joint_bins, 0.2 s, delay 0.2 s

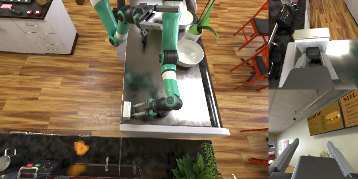R joints -56 22 141 -2 -47 11, 267 180 1688, 53 73 44, 84 -52 -16, 80. L joints 12 46 51 -133 94 95, 505 123 1276, 15 -71 -68, -98 -20 -1, 35. Torso joints 639. Base. Camera 661 137 1967, -38 -5 -92, -20 98 3

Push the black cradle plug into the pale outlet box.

128 128 128 128 128 128 255 128 127 130 128 128 130 1 128 128 128 128
